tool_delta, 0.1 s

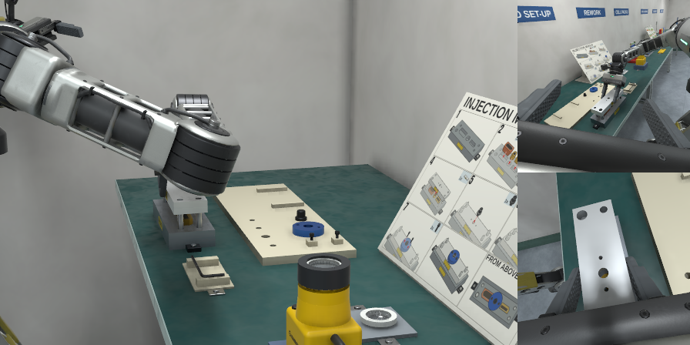R -141 391 1484, -15 76 63, 97 0 24, 58. L -411 152 1714, 75 7 -65, -63 35 -69, 110. Base. Camera 471, 0 24 97, 100 0 0

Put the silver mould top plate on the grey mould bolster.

R497499502500500500490 L500500500 B500500500
